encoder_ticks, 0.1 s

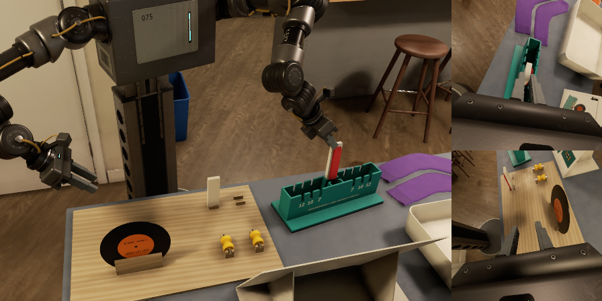R joints 33 74 -24 110 -70 22 -129, 450 -378 232, 22 67 -71, 95 -31 0, 34. L joints 110 3 -137 83 -78 4 66, 618 276 220, 20 57 -79, 98 -15 14, 10. Torso joints 767. Base. Camera 1293 -547 956, -66 44 -61, 54 84 3
2424,2894,1777,3303,1247,2297,579,34,3296,2088,487,2989,1156,2093,2804,10,767,0,0,2048

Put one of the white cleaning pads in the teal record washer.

2423,2895,1778,3303,1248,2297,579,34,3247,2010,444,2840,1125,2165,2694,0,767,0,0,2048
